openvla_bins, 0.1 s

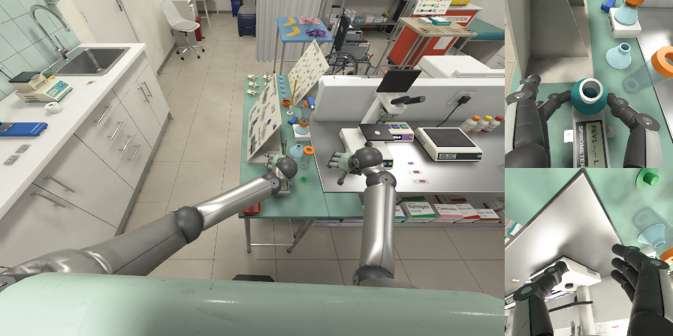R 394 -6 796, 15 9 98, -86 -48 17, 70, tips 0 -44 145, 23 43 147, 0 43 147, -23 43 146. L 136 -31 841, 10 -14 99, 99 11 -8, 49, tips 0 35 144, 23 -78 145, 0 -32 146, -23 -78 145. Base. Camera 760, 0 -59 -81

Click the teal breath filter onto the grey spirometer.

128 128 128 128 128 128 141 128 128 128 128 128 128 128 128 128 128 128 128 128 128 128 128 128 128 100 128 131 129 128 128 128 128 123 129 128 128 128 128 128 128
